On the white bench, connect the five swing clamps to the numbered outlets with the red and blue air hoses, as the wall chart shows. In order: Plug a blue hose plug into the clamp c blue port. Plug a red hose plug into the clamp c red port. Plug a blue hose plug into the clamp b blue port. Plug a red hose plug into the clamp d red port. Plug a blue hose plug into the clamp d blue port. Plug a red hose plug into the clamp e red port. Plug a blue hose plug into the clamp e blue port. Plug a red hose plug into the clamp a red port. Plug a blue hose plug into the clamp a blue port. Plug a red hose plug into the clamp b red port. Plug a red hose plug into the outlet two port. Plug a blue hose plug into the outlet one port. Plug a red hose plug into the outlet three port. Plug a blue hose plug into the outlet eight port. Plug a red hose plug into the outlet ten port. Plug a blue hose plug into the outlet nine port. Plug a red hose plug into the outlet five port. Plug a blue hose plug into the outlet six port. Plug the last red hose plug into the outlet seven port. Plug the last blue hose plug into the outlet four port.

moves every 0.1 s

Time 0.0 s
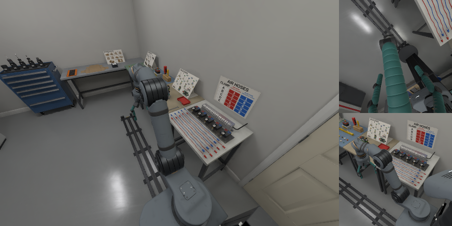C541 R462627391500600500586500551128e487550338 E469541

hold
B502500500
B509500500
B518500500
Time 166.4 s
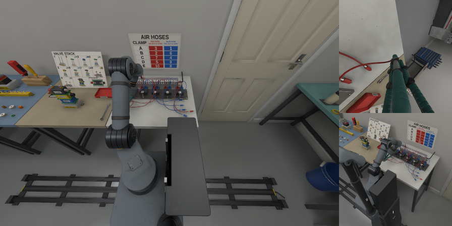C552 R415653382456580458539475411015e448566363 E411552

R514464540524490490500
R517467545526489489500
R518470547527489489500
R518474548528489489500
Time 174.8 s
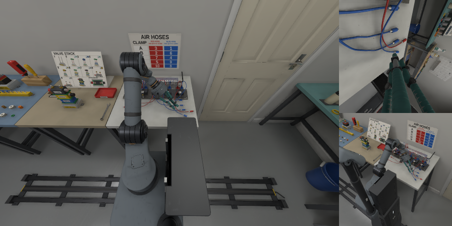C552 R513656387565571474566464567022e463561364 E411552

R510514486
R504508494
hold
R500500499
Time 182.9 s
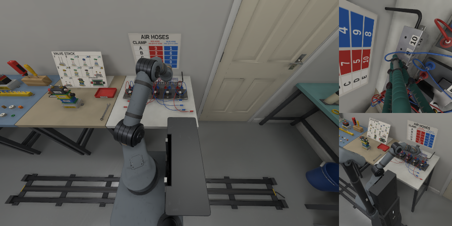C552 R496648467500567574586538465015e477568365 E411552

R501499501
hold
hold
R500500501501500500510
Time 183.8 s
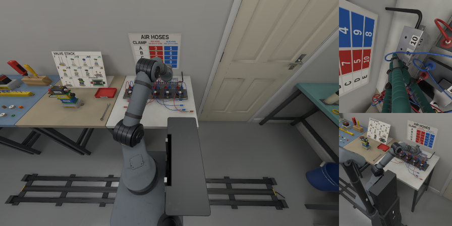C552 R496648467500567575586539466021e477568365 E411552

hold
hold
R500499498
R500496495
R500491491
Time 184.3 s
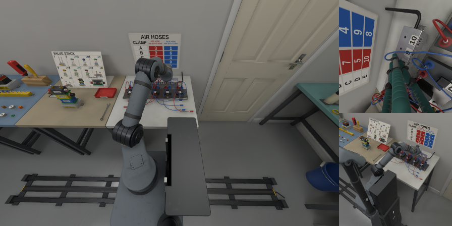C552 R496647466500567575586539466021e477568364 E411552

R500488487
R501483481498498498500
R503480477496496496500
R506482475492493493500
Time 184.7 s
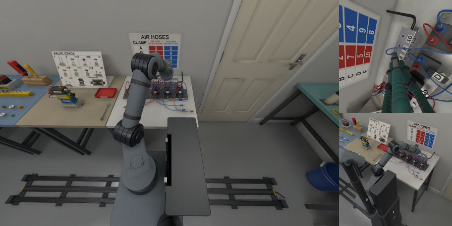C552 R497639457500569572589533468022e476560358 E411552

R509487475489490490500
R512489475487488488500
R514489472485485485500
R517490468483484482500
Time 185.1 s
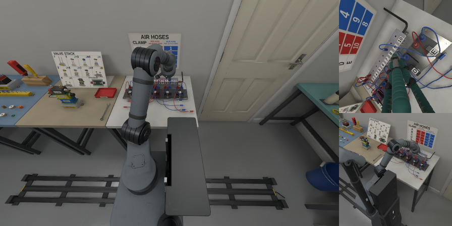C552 R501634446503582558598509483022e479552352 E411552

R519493466482483482500
R520497466481483482500
R519500466481484481500
R517503466482484481500
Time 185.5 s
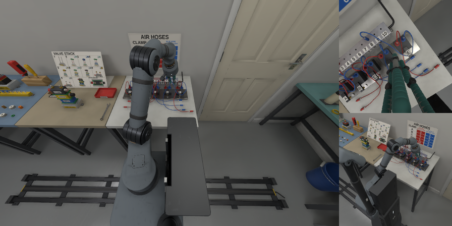C552 R509633431515592537598481509022e479550350 E411552

R514505466482483482500
R515507466481483482500
R515509467481483481500
R513511468481483481500
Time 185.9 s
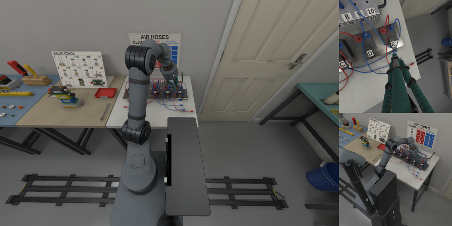C552 R515636416533593518584463540022e475549349 E411552

R512513468482483481500
R513515469482483481500
R513517471482483481500
R512519472482483481500
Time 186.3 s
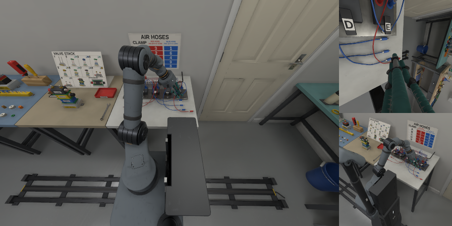C552 R521643403554584506558458570022e469550350 E411552

R512522472481483481500
R512525473483485482500
R511527474489490488500
R510526477495495494500e505508511
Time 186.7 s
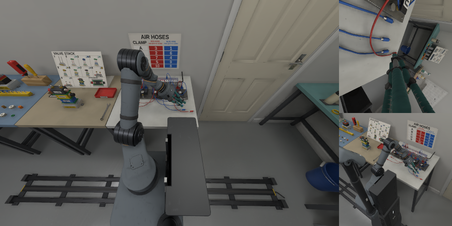C552 R526654391570571502535464586022e466554354 E411552

R509521481498498498500
R506516488
R502508494
hold
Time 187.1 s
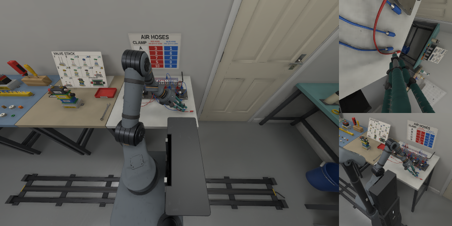C552 R528659387571571502534464587022e468556357 E411552

hold
hold
hold
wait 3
R519506503500496500500
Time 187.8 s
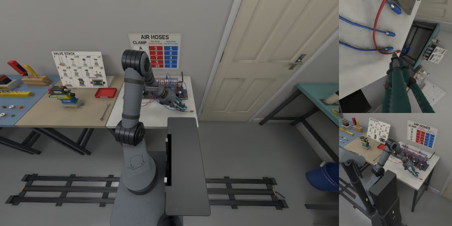C552 R528659387570571502534464587022e468556357 E411552

R537512505499492500500
R537516503
R524515502
R510512502501499500500
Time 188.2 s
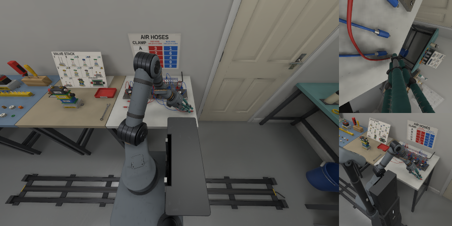C552 R541665388570571506528465590022e478560360 E411552

R503510501
hold
R500502500
hold
hold
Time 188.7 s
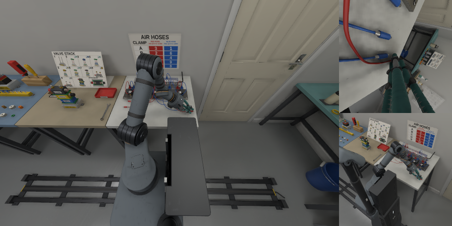C552 R542667389570571507527464589022e480562361 E411552

R500502500500500500490
R500502500500500500490
R500502500500500501490
R501501501500500500484
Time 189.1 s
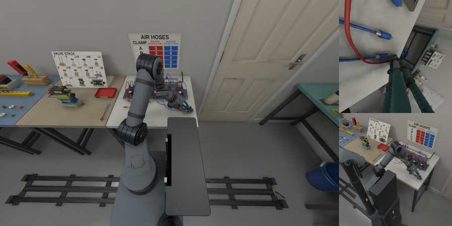C552 R542668389570571507528464589016e480562361 E411552

hold
hold
hold
hold
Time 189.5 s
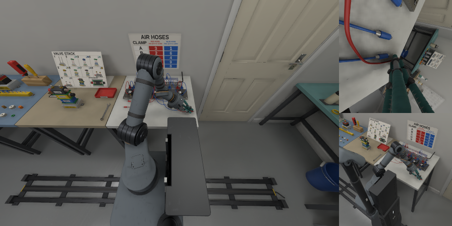C552 R542668389570571507527465589015e480562361 E411552

R500491501
R500480501500501501500
R499470504504505505500
R498466511509509510500
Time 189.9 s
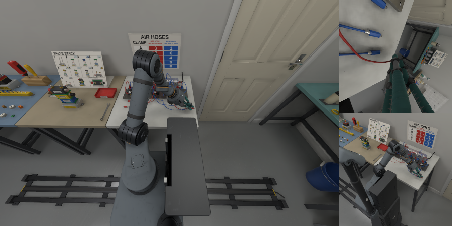C552 R542658390567574506533462586015e479556356 E411552

R495468519513514514500
R493472526515517517500
R492474529516517518500
R491476531517517518500
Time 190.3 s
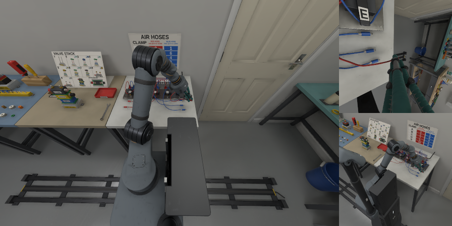C552 R539646401550586510562457565015e482550349 E411552

R490477531518517519500
R489478532518517519500
R489480533517517519500
R488483534517518519500
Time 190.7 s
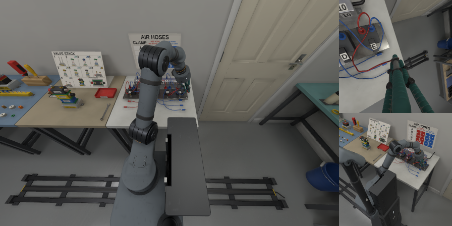C552 R534636415529593522587464535015e488549348 E411552

R488485535517518518500
R488487535518518518500
R487489536518518518500
R487491537517518518500
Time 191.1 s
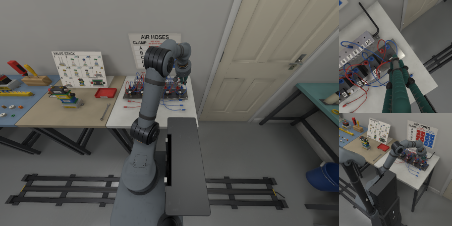C552 R528631430514591540599484503015e492551349 E411552

R486494538517517519500
R486497539518517519500
R486499539518518518500
R484501539518518518500
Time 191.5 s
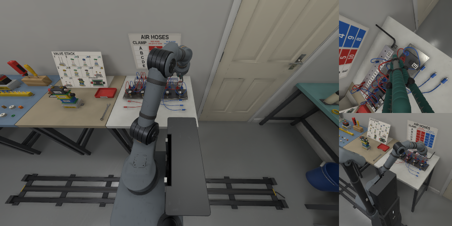C552 R522630447503580560596514477015e493553353 E411552

R483505542517518517500
R484510543515516515500
R487518537509510509500
R490523528
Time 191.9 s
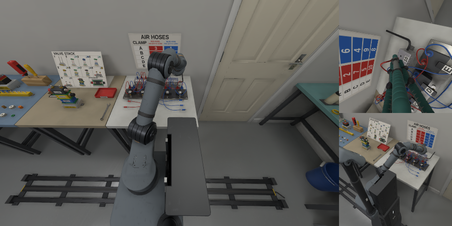C552 R516635463502570571586535464015e492560360 E411552

R493522517502501501500
R496518507
R499511501
R500504500
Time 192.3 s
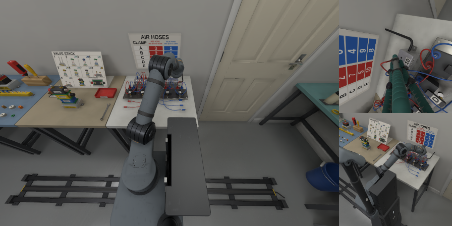C552 R515642467502569573586536464015e492565365 E411552

hold
hold
hold
R500503500
R500505500499499501500
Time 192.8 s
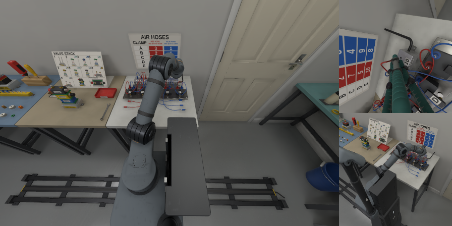C552 R515643467502569572586536464015e492565365 E411552

R499506500
R500505501500500501500
R500505500
R500505500
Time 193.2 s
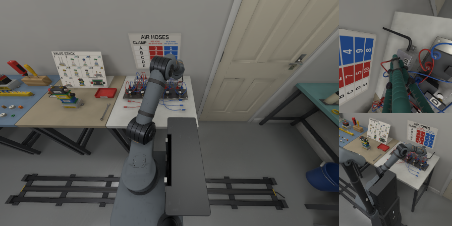C552 R515645467501569572586537464015e493566366 E411552

R500506500e503501502
R500506500
R500507499
R500509499
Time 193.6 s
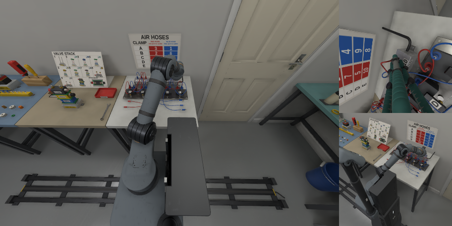C552 R515646467501569573586537464015e493567366 E411552

R500510499
R500512499
R500513498
R500515498
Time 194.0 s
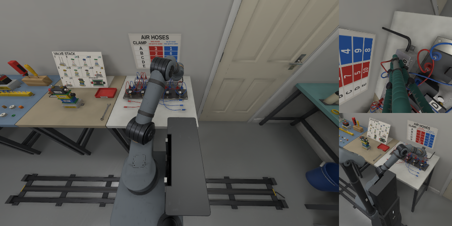C552 R515647467501567574586537465015e493568367 E411552

R500517498
R500519499
R499520499
R500520499
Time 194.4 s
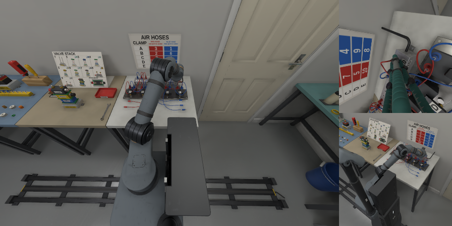C552 R515648468501567574586537465015e492569368 E411552

R500522498
R500503503499500500500
R500503503499500500500
hold
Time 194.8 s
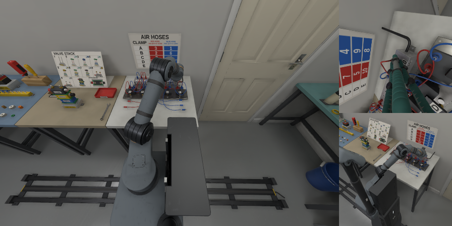C552 R515648467501567574586538465015e492568366 E411552

hold
hold
hold
R500501502
R500500501
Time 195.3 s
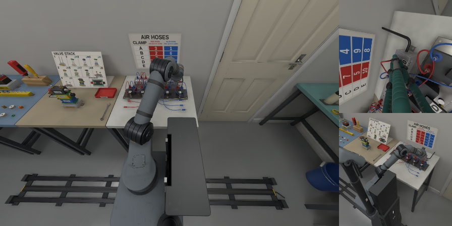C552 R515648467501567574586537465015e492569367 E411552

hold
hold
R500499501500500500510
R500499501500500500506
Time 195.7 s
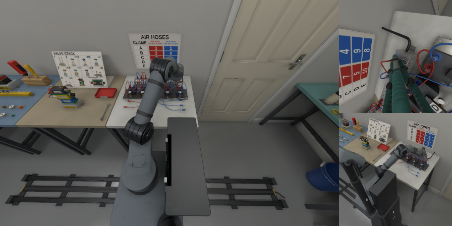C552 R515648467501567574586537465016e492568366 E411552

hold
hold
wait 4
R500501500
hold
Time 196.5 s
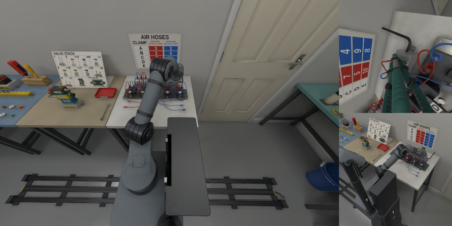C552 R515648467501567574586537465021e492568366 E411552

hold
R500499497
R500496494
R500491491
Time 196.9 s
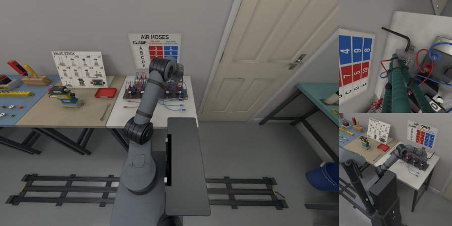C552 R515647466501567574586537465021e492567365 E411552

R500488489
R500484483498498498500
R500481477495495495500
R500481475491491491500
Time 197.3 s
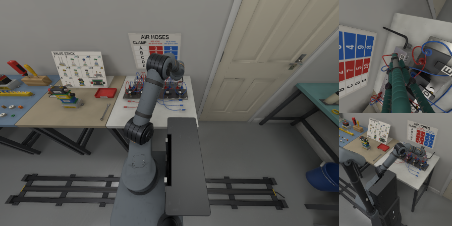C552 R515640459501569572588533467021e491560359 E411552

R501485476488488488500
R502489475485487486500
R502490471483485484500
R502490468482484483500
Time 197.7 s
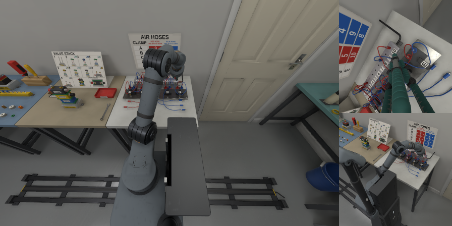C552 R515634447503582558598509482021e489554354 E411552

R503493466482483482500
R502498466482483482500
R499502467482483482500
R498504468482483481500
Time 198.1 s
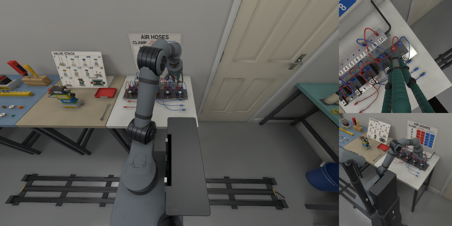C552 R515633433514592538598481508021e484551352 E411552

R497506468481484481500
R497507469481484482500
R497509470482483482500
R497511470482483482500
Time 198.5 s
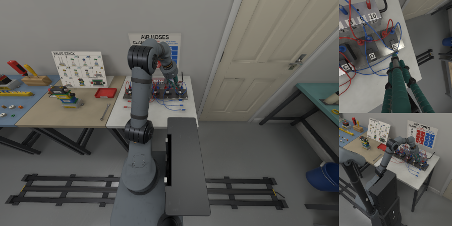C552 R514636419532593519584463539021e476550351 E411552

R497513470482483481500
R497516472482483481500
R497518473482484481500
R498520474482484481500
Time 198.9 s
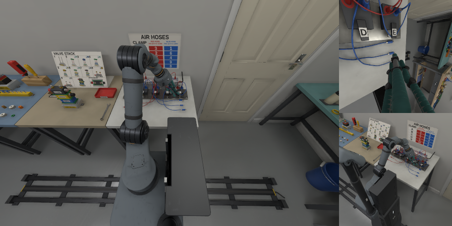C552 R513643407553584507559457568021e466550351 E411552

R498522475482483482500
R498525476484485485500
R499527476490491490500
R501526479495496494500
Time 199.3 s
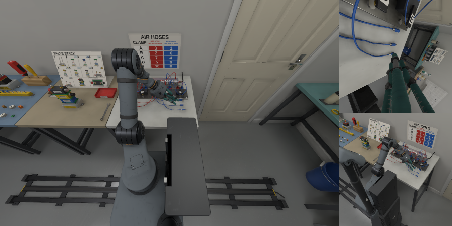C552 R512653396569572503534464586021e459555356 E411552

R502520484
R500513490
R500506495
hold
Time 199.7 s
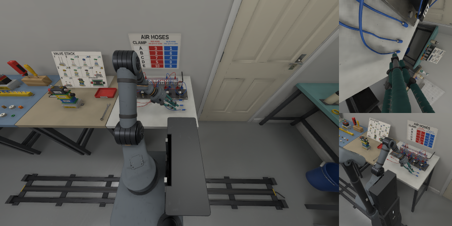C552 R513659391571570502533464587021e458557359 E411552

hold
hold
hold
hold
R500499501
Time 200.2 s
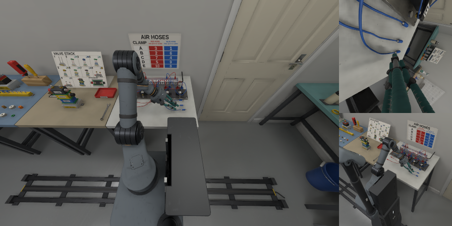C552 R513659391571571502533464587021e459557359 E411552

hold
hold
hold
R519507502500498500500
R537514505500497501500
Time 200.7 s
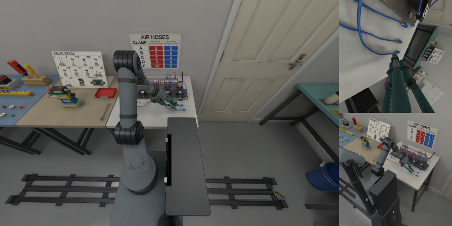C552 R516660392571570503532464588021e461557360 E411552

R537517504500498501500
R524515502
R510512501e512507510
R502510500
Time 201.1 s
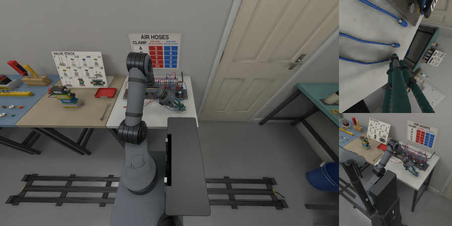C552 R527667393570571504531464588021e470561364 E411552

R501506500
hold
hold
R500502500499500501490
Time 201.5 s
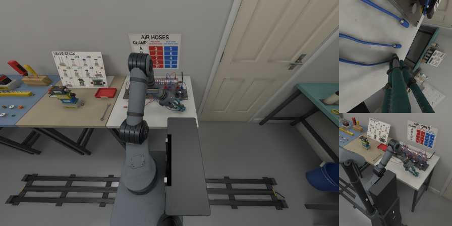C552 R527668393571571504530464588021e470562365 E411552

R500502500500500500490
R500502500500500500490
R501501500500500500484
R501501500
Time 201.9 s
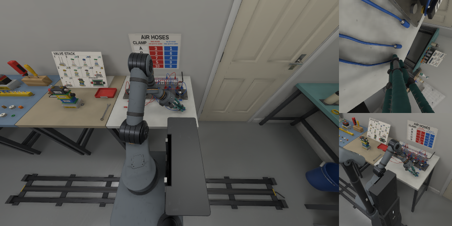C552 R527668393571571504530464588015e470562365 E411552

hold
hold
hold
R500491500
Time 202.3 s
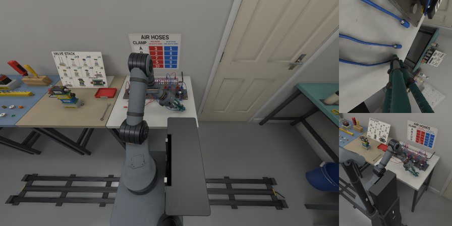C552 R527668393570571504530464588015e470562365 E411552

R500480501501501501500
R500471504504505505500
R499467509509510510500
R497469517513514514500
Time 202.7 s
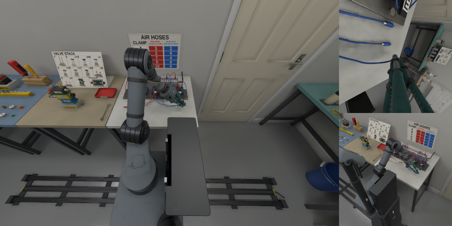C552 R526655396563577505543460581015e471554357 E411552

R495472524515516516500
R493474528516517517500
R493475529517517518500
R493477529518517518500
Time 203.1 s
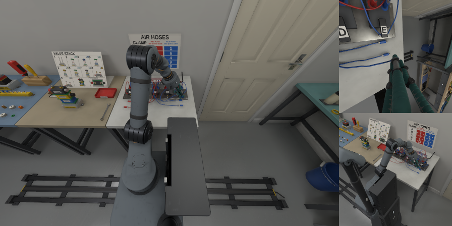C552 R524644407544589511571458556015e476549350 E411552

R492478530518517518500
R491480531517517518500
R491482532517517518500
R490484533517517518500
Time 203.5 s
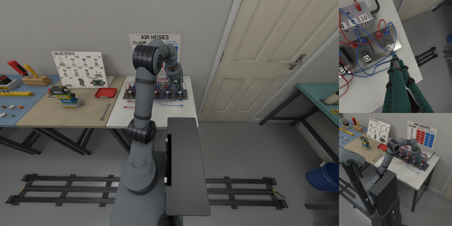C552 R520635421525594525592469525015e482549349 E411552

R490486534518517518500
R489489535518517518500
R489491535518517518500
R489493537518517518500
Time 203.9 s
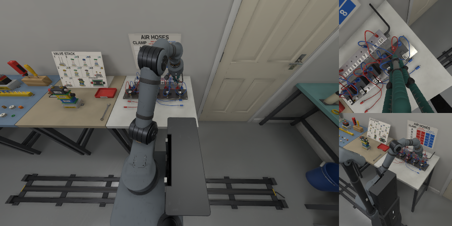C552 R515631436510589544599491495014e486550350 E411552

R488496537517517518500
R487498537517517518500
R486501539518517518500
R486505541517517517500
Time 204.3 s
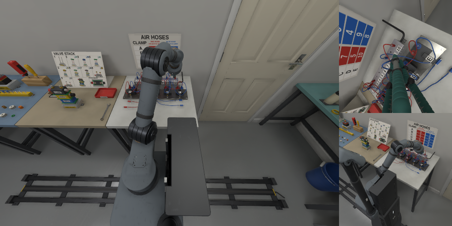C552 R510630452501577564593522471015e487553353 E411552

R487510541515516515500
R489518535510510509500e502516520
R491524527505504503500
R495522516
